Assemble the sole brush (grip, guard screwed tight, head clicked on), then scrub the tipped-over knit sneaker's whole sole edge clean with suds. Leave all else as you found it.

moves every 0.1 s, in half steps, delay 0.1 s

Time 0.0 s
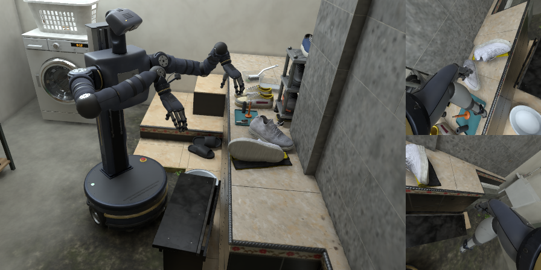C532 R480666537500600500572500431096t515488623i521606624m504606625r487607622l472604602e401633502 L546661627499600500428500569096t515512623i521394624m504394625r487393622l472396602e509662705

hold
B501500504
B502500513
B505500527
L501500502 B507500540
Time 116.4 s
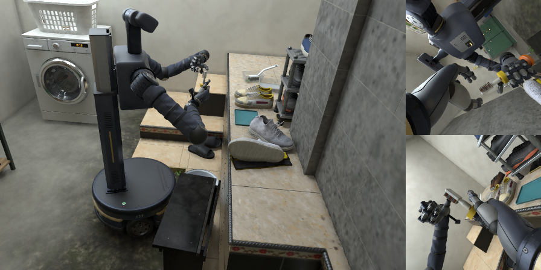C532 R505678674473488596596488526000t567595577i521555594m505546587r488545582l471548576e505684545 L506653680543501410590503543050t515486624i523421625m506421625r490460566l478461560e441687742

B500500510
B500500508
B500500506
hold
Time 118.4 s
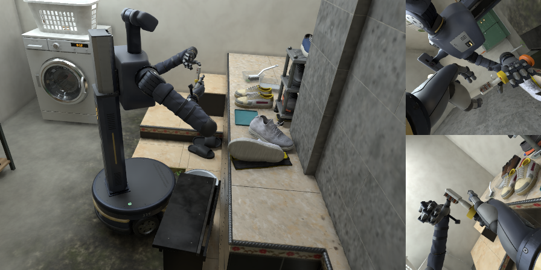C532 R495678689458488590590488541000t567595577i521555594m505546587r488545582l471548576e516684562 L495653695558501418582503558050t515486624i523421625m506421625r490460566l478461560e421687745

B500500508
B500500505
hold
B500500501
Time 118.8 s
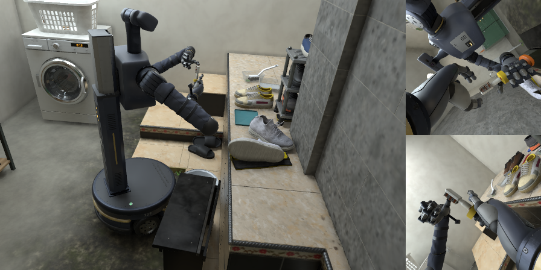C532 R493678691455488589589488543000t567595577i521555594m505546587r488545582l471548576e518684564 L494653697560501420580503560050t515486624i523421625m506421625r490460566l478461560e418687746

B500500503
B500500506
B500500508
B500500511
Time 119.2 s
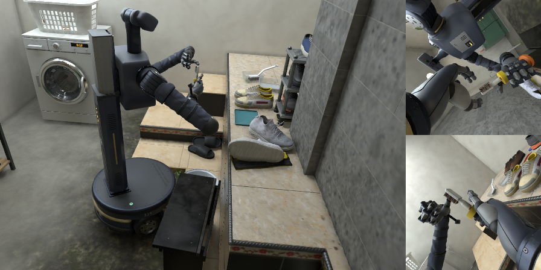C532 R493678692455488588589488544000t567595577i521555594m505546587r488545582l471548576e518684565 L493653698560501420580503560050t515486624i523421625m506421625r490460566l478461560e417687746

B500500513
B500500514
B500500515
B500500516
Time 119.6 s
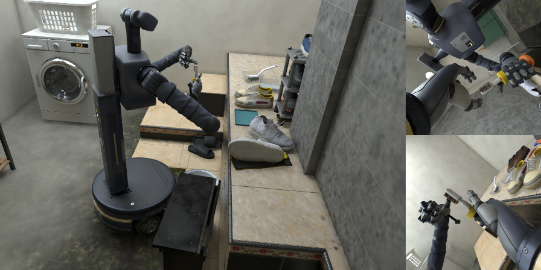C532 R490678695451488587587488547000t567595577i521555594m505546587r488545582l471548576e520684569 L490653701563501422578503563050t515486624i523421625m506421625r490460566l478461560e412687746

B500500517
B500500517
B500500516
B500500515
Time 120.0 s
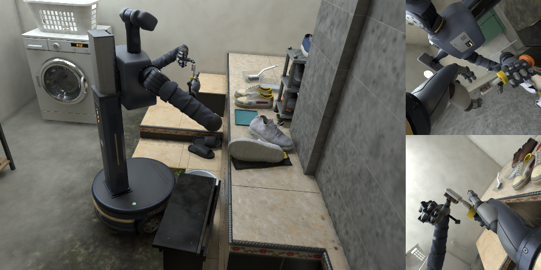C532 R486678699447488584585488552000t567595577i521555594m505546587r488545582l471548576e523684575 L486653705567501426574503567050t515486624i523421625m506421625r490460566l478461560e406687746

B500500514
B500500512
B500500509
Ri501497496m500499496l500499498 B500500507
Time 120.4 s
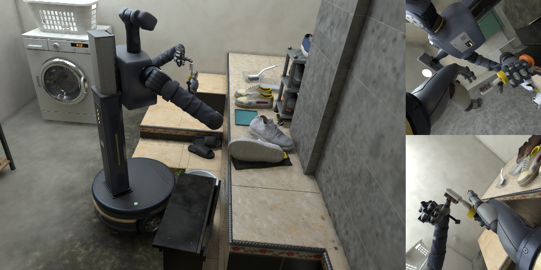C532 R483678702444488582582488555000t567595577i521555594m505546587r488545582l471548576e525684580 L482653709570501429571503570050t515486624i523421625m506421625r490460566l478461560e401687746

B500500505
hold
Ri499498496m500499495r500499497 B500500501
Ri499498496 B500500503
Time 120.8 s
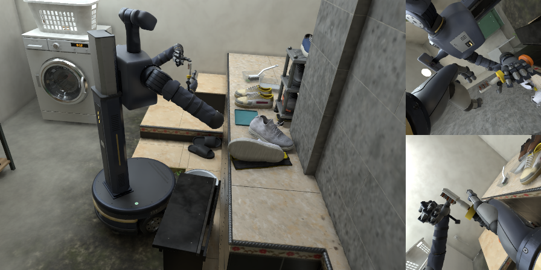C532 R482678704442488581582488556000t571594577i523553593m505546587r488545582l471547574e525684582 L481653710571501430570503571050t515486624i523421625m506421625r490460566l478461560e399687746

Ri499498496r500499497 B500500506
Ri500498496l500499498 B500500509
Ri500498496 B500500511
B500500513
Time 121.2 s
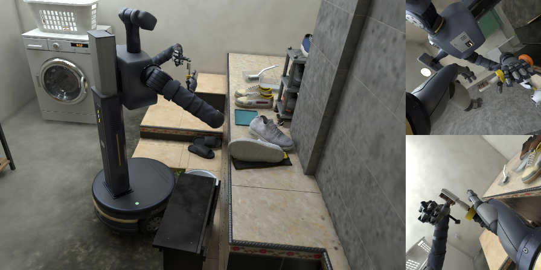C532 R480678705441488580581488558000t569595577i522551591m505545586r489543581l471547574e526684584 L480653711572501431569503572050t515486624i523421625m506421625r490460566l478461560e397687746

B500500515
Rl500500498 B500500516
B500500516
Ri500498496r500500497 B500500517
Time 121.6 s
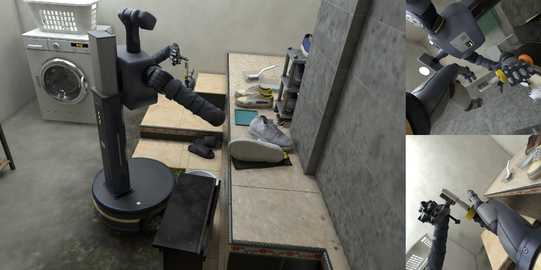C532 R477678708438488577578488561000t568595577i522550591m505545586r489543581l471546573e528684589 L476653714575501434566503575050t515486624i523421625m506421625r490460566l478461560e392687745

B500500517
B500500516
B500500514
Ri500498496m500500496 B500500513
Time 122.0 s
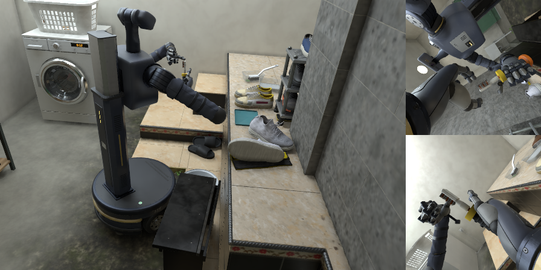C532 R472678711434488574575488565000t568595577i522550591m505545586r489543580l471546572e529684595 L471653717578501438562503578050t515486624i523421625m506421625r490460566l478461560e385687744

B500500511
B500500509
Ri500498495m500499496r500500497 B500500507
Rl500499498 B500500505
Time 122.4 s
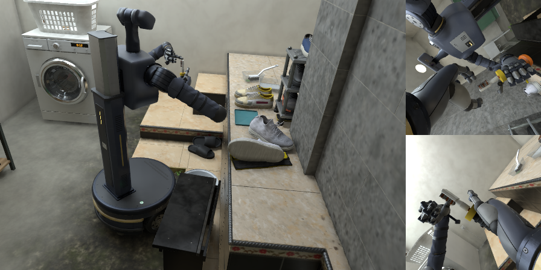C532 R469678713431488572573488568000t568595577i522550590m505544585r489543580l471546572e530684599 L468653719581501441559503581050t515486624i523421625m506421625r490460566l478461560e381687743

Ri500498496m500499495r500499496
Ri500498495 B500500501
B500500503
Ri500498496m500499494r500499496 B500500506
